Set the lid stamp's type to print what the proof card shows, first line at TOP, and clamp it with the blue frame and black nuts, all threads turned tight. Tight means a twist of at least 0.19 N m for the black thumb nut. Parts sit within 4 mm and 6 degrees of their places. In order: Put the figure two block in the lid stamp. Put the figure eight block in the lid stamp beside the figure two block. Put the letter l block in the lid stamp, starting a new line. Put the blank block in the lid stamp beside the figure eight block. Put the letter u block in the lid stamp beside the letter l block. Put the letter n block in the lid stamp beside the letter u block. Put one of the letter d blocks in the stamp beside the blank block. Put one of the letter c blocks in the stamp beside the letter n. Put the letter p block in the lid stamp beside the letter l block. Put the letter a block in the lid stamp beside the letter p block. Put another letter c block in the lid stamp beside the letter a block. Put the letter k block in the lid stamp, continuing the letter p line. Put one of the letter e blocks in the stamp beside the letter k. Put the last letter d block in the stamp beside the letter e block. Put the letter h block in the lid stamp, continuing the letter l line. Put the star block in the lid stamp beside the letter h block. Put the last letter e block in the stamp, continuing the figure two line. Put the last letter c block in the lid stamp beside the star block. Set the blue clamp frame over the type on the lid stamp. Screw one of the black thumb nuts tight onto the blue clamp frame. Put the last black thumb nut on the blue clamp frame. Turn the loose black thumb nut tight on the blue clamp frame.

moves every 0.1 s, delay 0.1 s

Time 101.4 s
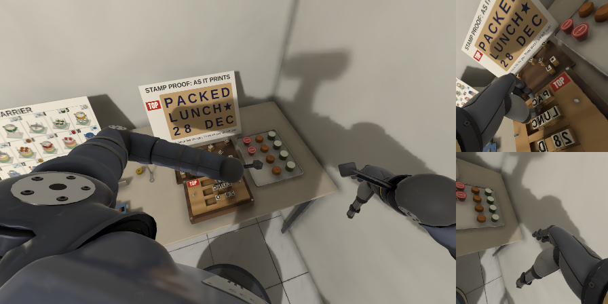C553 R584613302500600500549500587096t515488623i521606624m504606625r487607622l472604602e627588225 L491657340483598495531500405011t515471624i515435626m507455564r490458557l478459552e428594328 E529552

L467489536501515495500m499501507r500501507l501502505
L461494542501518494500m499500505r500501505
L461498544501519494500r500501503l501501503
L461501544500519495500m500500502r500500502l500500502
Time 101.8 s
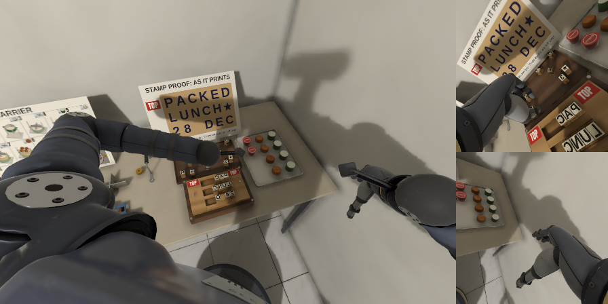C553 R584613302500600500549500587096t515488623i521606624m504606625r487607622l472604602e627588224 L479651354489599498512500401011t515472624i515434626m506457572r490459564l479461558e410580325 E529552

L462505543500518495500l500500501
L463511543500518494500m500500501
L466518539500516494500
L476524527500511496500
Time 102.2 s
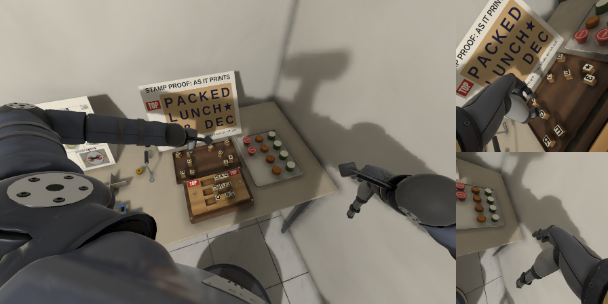C553 R584613302500600500549500587096t515488623i521606624m504606625r487607622l472604602e627588225 L463654373496600500485499401011t515472624i515434626m506457574r490459566l479461560e396568317 E529552

L487525515500506498500
L495516506500503499500
L499505501
hold
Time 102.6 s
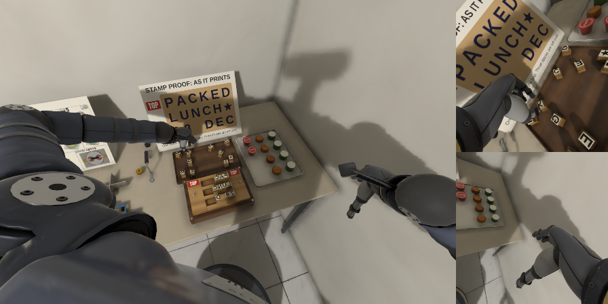C553 R584613302500600500549500587096t515488623i521606624m504606625r487607622l472604602e627588224 L456662380500600500473500404011t515472624i515434626m506457574r490459566l479461560e396569316 E529552

hold
L500508500500498500500
L500516500e506507504
L500518499500498500500e507507505
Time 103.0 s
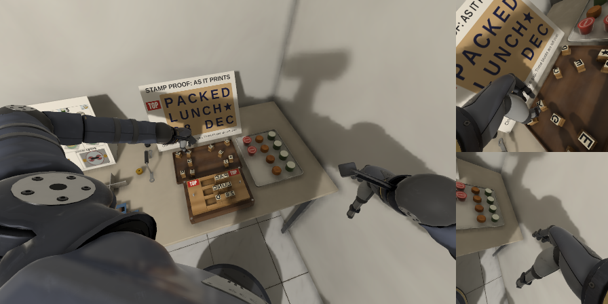C553 R584613302500600500549500587096t515488623i521606624m504606625r487607622l472604602e627588225 L456664380500600500474500403011t515472624i515434626m506457574r490459566l479461560e397570317 E529552

L500513500
L500509499
L500504500
L500501500
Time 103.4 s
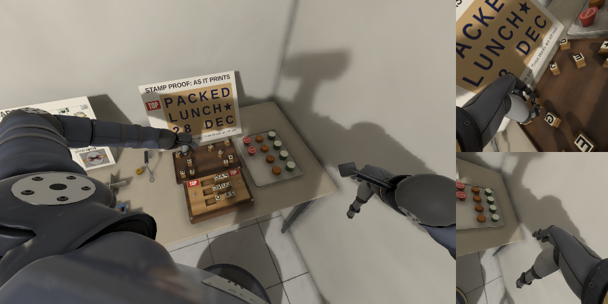C553 R584613302500600500549500587096t515488623i521606624m504606625r487607622l472604602e627588224 L456670380500600500476500403011t515472624i515434626m506457574r490459566l479461560e399573318 E529552

hold
L500500500
hold
Lt500496500i500506500
L500501500t500495500
Li501507499
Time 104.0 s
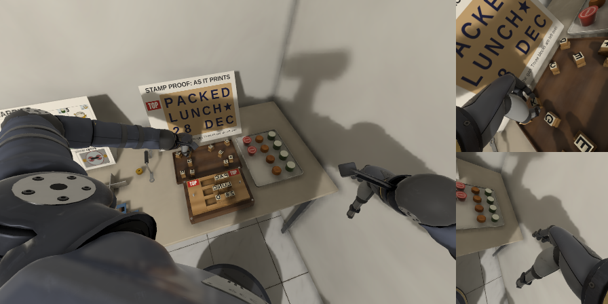C553 R584613302500600500549500587096t515488623i521606624m504606625r487607622l472604602e627588225 L456670380500600500476500403008t515470624i515437626m506457574r490459566l479461560e399573318 E529552

Lt499500500i500503499
L500498500t500496499i501507498m500500499r500500499l500500499
L500490500t501491497i501510497m500500497r500500497l500500497
L501478499500502500500t502487496i502512496l501500497
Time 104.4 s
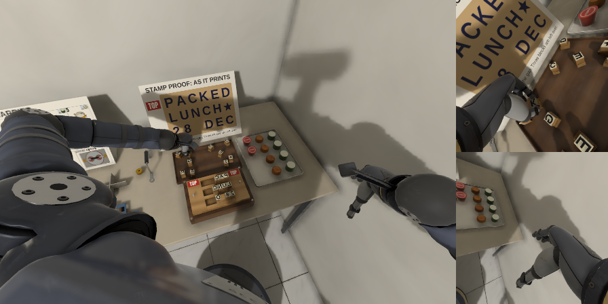C553 R584613302500600500549500587096t515488623i521606624m504606625r487607622l472604602e627588224 L456670380500600500476500403006t515470625i516440625m506457574r490459566l479461559e399573318 E529552

L504463494500511500500m500500497r500500497
L508453488501520499500m500500497r500500497l501499497
L510462484501526499500m500500497
L511478483501529499500t501489497m500500497r500500497
